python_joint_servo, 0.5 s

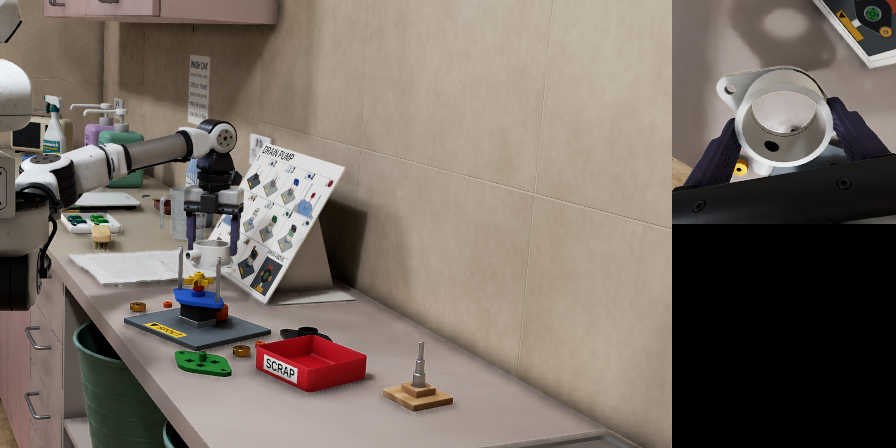R joints -70 102 83 62 83 101 -44, 740 393 1022, 1 0 -100, 77 -64 1, 75. Torso joints 615. Base. Camera -60 -1390 1434, 51 84 -18, 86 -51 6
arm.servo_j([-1.224, 1.772, 1.452, 1.087, 1.443, 1.762, -0.771])
arm.gripper.move(0.075)
torso.move(0.615)
base.move(0.000, 0.000, 0.000)

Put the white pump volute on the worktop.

arm.servo_j([-1.250, 1.682, 1.508, 1.152, 1.495, 1.664, -0.792])
arm.gripper.move(0.065)
